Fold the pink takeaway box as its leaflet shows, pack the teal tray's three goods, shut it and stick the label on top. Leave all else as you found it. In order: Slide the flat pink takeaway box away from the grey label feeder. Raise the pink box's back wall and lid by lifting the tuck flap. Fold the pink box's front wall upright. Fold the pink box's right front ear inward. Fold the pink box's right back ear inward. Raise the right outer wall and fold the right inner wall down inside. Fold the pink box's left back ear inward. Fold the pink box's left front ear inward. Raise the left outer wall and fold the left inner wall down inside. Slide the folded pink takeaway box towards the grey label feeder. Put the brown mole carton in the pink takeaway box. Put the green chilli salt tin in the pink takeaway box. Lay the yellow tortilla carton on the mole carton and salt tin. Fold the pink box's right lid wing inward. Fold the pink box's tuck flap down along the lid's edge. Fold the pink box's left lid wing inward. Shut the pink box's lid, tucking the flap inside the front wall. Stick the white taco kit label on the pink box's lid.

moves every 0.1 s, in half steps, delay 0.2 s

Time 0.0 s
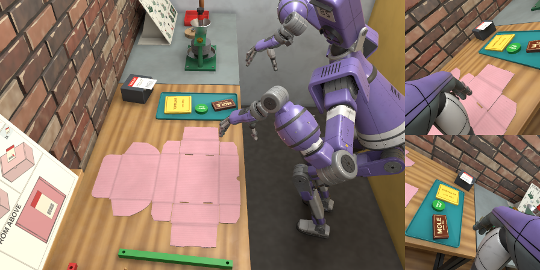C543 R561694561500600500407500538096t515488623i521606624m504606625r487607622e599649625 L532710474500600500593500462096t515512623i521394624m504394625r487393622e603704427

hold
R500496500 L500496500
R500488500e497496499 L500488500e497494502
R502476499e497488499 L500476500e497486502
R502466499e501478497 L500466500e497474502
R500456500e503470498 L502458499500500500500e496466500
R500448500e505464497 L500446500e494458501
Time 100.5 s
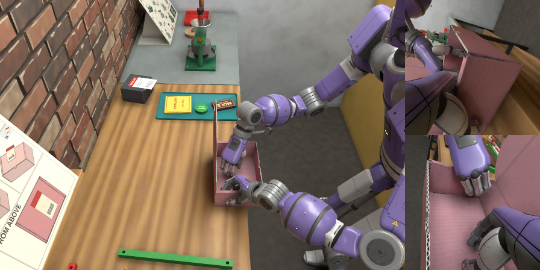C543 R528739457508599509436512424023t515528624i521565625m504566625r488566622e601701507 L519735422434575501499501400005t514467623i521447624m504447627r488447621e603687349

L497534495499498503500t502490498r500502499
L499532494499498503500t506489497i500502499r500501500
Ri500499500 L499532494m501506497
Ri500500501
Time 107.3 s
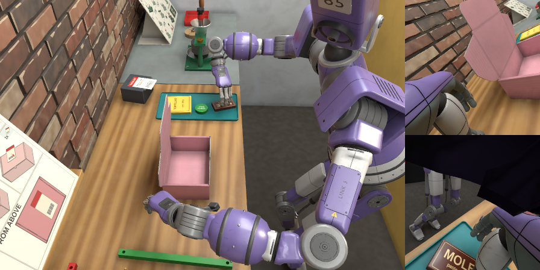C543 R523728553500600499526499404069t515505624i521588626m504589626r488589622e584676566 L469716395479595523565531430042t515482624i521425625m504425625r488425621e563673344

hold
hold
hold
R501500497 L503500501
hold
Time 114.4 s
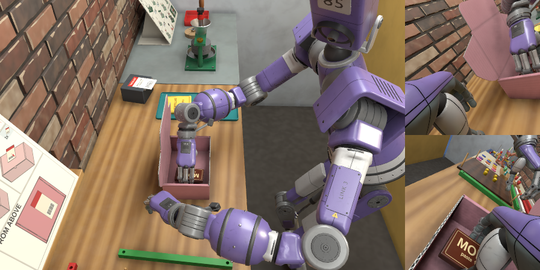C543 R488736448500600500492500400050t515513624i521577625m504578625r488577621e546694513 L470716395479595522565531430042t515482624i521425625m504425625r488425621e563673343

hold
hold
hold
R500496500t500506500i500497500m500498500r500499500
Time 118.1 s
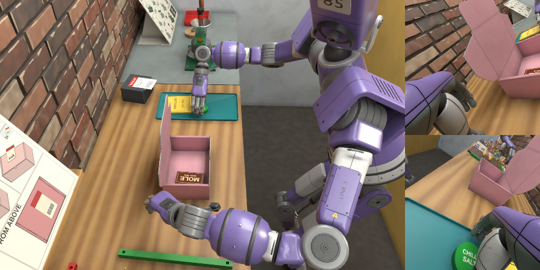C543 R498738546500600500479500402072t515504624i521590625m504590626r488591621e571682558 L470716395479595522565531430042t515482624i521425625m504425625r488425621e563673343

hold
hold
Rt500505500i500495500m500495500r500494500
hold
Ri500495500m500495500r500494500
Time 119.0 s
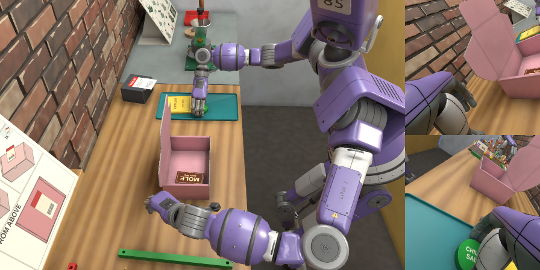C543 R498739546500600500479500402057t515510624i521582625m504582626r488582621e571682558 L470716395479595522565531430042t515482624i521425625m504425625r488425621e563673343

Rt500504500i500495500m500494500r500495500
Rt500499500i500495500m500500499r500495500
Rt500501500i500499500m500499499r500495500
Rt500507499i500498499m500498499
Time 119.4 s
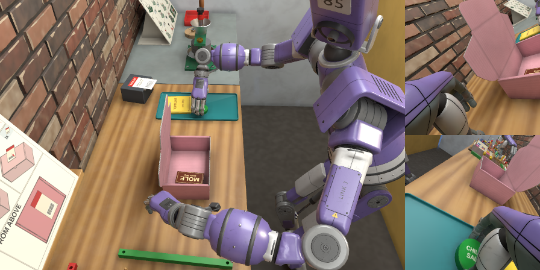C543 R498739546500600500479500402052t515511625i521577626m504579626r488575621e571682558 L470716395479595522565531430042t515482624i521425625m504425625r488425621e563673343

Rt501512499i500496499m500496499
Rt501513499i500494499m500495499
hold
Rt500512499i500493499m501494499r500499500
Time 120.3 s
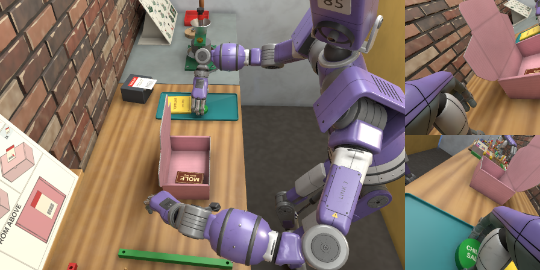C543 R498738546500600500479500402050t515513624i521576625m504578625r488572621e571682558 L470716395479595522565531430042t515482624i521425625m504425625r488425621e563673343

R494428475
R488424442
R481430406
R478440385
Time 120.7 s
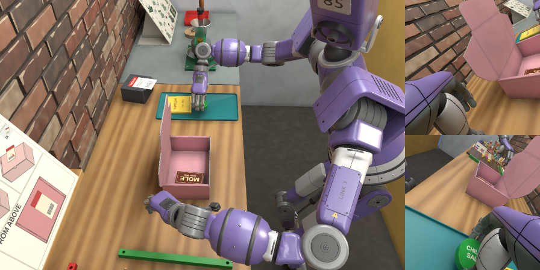C543 R498727543500600500479500402050t515512624i521576625m504578625r488572621e571680560 L470716395479595522565531430042t515482624i521425625m504425625r488425621e563673343

R480454381
R485474378
R487486370
R488494367
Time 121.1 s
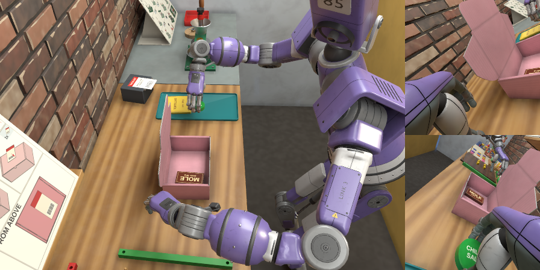C543 R494716520500600501479501402050t515512624i521576625m504578625r488572621e565682555 L469716395479595522565531430042t515482624i521425625m504425625r488425621e563673343

R487496370
R486502371
R485508374
R486510380
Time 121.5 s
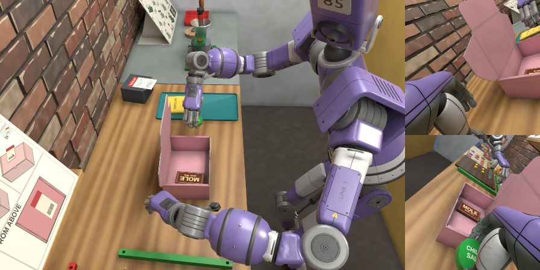C543 R492715493500600500479500402050t515512624i521576625m504578625r488572621e556687543 L470716395479595522565531430042t515482624i521425625m504425625r488425621e563673343

R485510385
R492508428
R497502472
R500500500
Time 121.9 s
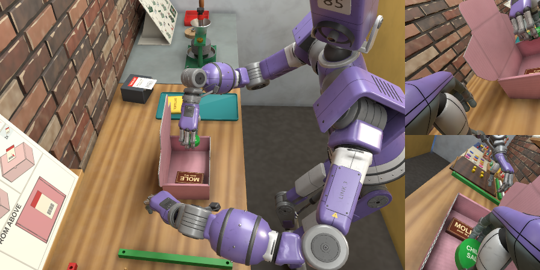C543 R489717468500600500479500402050t515512624i521576625m504578625r488572621e549690530 L470716395479595522565531430042t515482624i521425625m504425625r488425621e563673343

hold
hold
hold
R494524501
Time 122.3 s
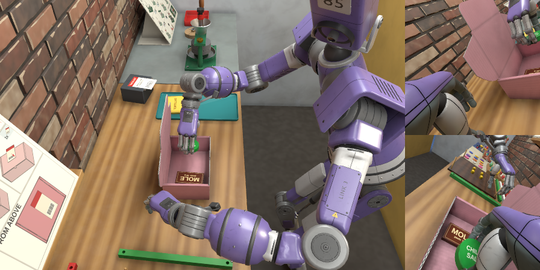C543 R489717467500600500479500402050t515512624i521576625m504578625r488572621e549690530 L470716395479595522565531430042t515482624i521425625m504425625r488425621e563673343

R489550502
R491566501
R496566500
R500562500
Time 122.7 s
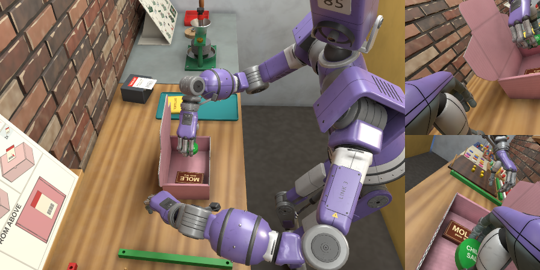C543 R488724468500600500479500402050t515512624i521576625m504578625r488572621e551692529 L470716395479595522565531430042t515482624i521425625m504425625r488425621e563673343

R502556499
R500542500
R500528500
R500514500
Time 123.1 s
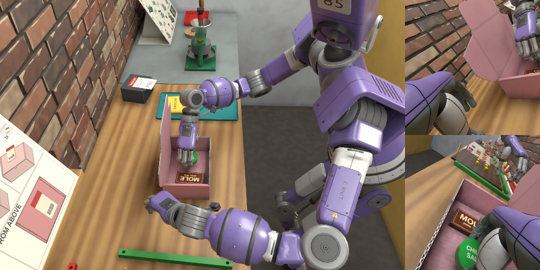C543 R487737467500600500479500402050t515512624i521576625m504578625r488572621e553695527 L470716395479595522565531430042t515482624i521425625m504425625r488425621e563673343

hold
hold
R500498500t501509500i499496500m500496500
R500494500t500503500i500498500m500499500
R500490500t500499500i500501500m500501500r500501500
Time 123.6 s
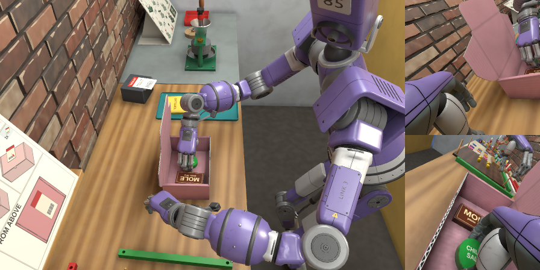C543 R487739467500600500479500402051t516512625i521577625m504578625r488572621e553695527 L470716395479595522565531430042t515482624i521425625m504425625r488425621e563673343

R500486500t500499500i500501500r500502500
R500468500t500498500i500502500m500502500r500503500
R501446502t500498500i500502500m500503500r500503500
R502416503500502500500t500495500i500507500m500506500r500508500
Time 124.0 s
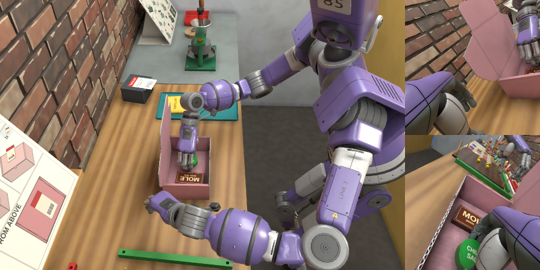C543 R487734467500600500479500402055t515510625i521579625m504580625r488574621e553694527 L470716395479595522565531430042t515482624i521425625m504425625r488425621e563673343

R504400511500508500500t500493500i500511500m500509500r500516500
R503422556500524500500
R505464605499542498500
R503488633499552498500
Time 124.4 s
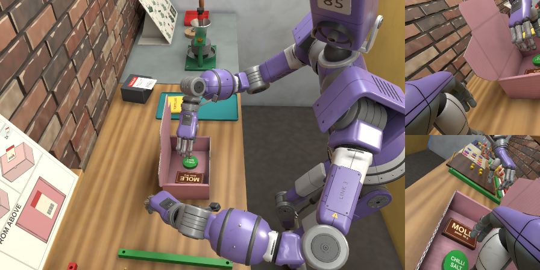C543 R488717475500600500468500405071t515503625i521589625m504589625r487590622e552691533 L469716395479595523565531430042t515482624i521425625m504425625r488425621e563673343

R501490637498554501500m500501500e571496567
R501490634500554500500
R500492635500554500500t500501500
R491500633500554500500
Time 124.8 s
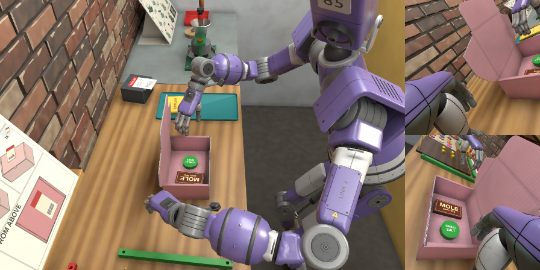C543 R488715499499600499438499421073t515503625i521590625m504590625r487590621e565690548 L470715395479595523565531430042t515482624i521425625m504425625r488425621e563673343

R480510626501552502500
R463524625501554502500
R452534618500554500500
R447542618500556500500
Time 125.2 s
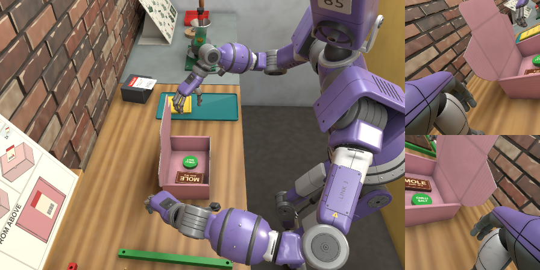C543 R484717526498600499413498450072t515503625i521590625m504590625r487590621e574687555 L470716395479595523565531430042t515482624i521425625m504425625r488425621e563673343

R448544611501552502500
R457548591501544502500
R467548566501536502500
R483534534501520502500
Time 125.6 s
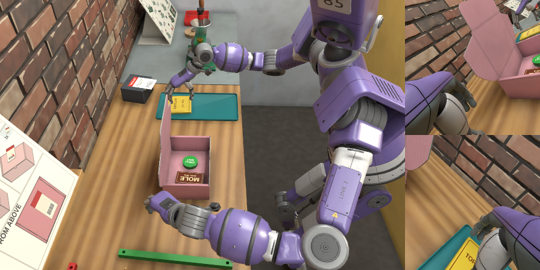C543 R473726548498600499401498485072t515503625i521590625m504590625r487591621e571687553 L470716395479595522565531430042t515482624i521425625m504425625r488425621e563673343

hold
hold
hold
hold
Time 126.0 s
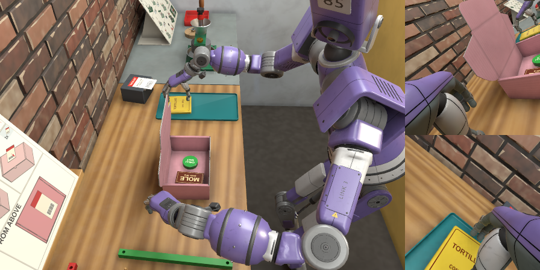C543 R471730553497600499400497493072t515503625i521590625m504590625r487591621e570688552 L470716395479595522565531430042t515482624i521425625m504425625r488425621e563673343

hold
Rt500499500i500503500
Rt500489499i500513497m500507499r500503500
Rt497476494i500525491m500521494r500514497
Rt498468487i500532484m500531488r500525492
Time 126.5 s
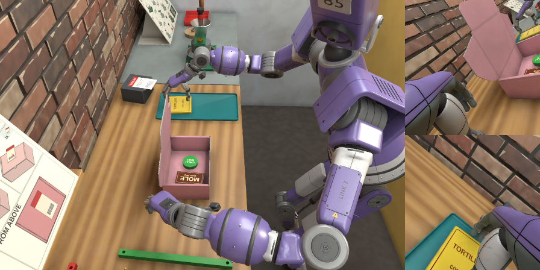C543 R471730553497600500400497493078t515500625i521595625m504592625r487591621e570688552 L470716395479595522565531430042t515482624i521425625m504425625r488425621e563673343

Rt500473484i499523487m500527487r500533485
Rt500485488i500514490
Rt501494494i500506496m500510494r500514491
Rt501498497
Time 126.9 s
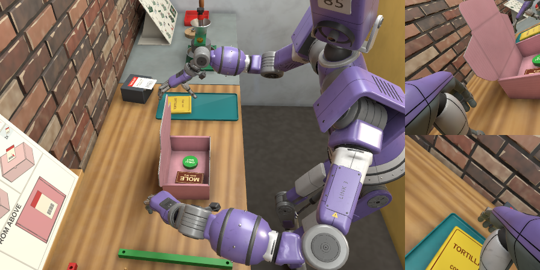C543 R471730553497600500400497493096t514466609i521627609m504625612r487625608e570688552 L470716395479595522565531430042t515482624i521425625m504425625r488425621e563673343

hold
R500514500500504500500t500505504i500495504m500494504r500495504
R499538503500510500500t500504505m500494505r500495504
R501552502502510499500i500495504m500494504r500495504
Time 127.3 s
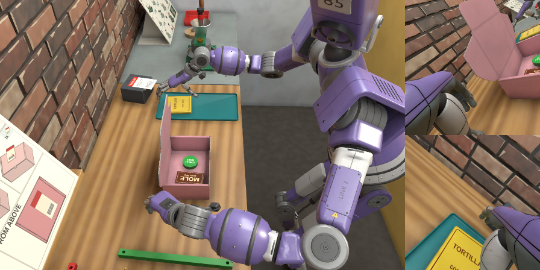C543 R471731553497600500400497494096t515465607i521628608m504629610r487629606e570689551 L470716395479595522565531430042t515482624i521425625m504425625r488425621e563673343

R500546500t500503502i500496503m500496503r500496504
R502534499500502500500t500503502i500497503
Rt500504502i500497502r500498502
Ri499500500
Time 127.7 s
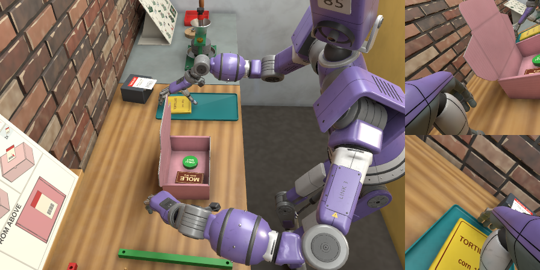C543 R471740553498600500400498499096t515470613i521622613m504622615r487623612e570691549 L470716395479595522565531430042t515482624i521425625m504425625r488425621e563673343

Rt500508505i500495503m500496502
Rt500501501i500501500m500501500
Ri500499501m500499501r500494504
Rt500498499i500498502m500496503
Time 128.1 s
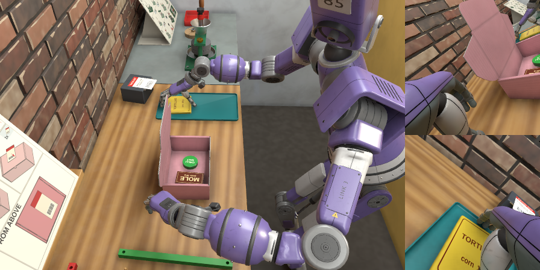C543 R471740553497600500400497499096t515476616i521619615m504620616r487622612e571691548 L470716395479595522565531430042t515482624i521425625m504425625r488425621e563673343

Rt500503502i500496504r500495504
Rt500504502i500495503m500495503r500495503
Rt500504502i500493504m500496503r500495503
Rt500503502i500493504m500496503r500494503
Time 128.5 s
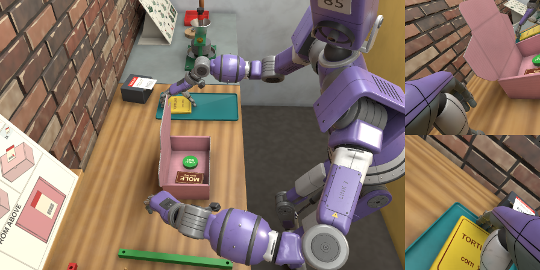C543 R471740553497600500400497499096t515477617i521615618m504615620r488615617e571691548 L470716395479595522565531430042t515482624i521425625m504425625r488425621e563673343

Rt500503502m500496503r500495503
Rt500499500i500501499m500495503r500501500
R500502500t500498499m500494503r500501499
Rt500502501i500496502m500499500r500498501
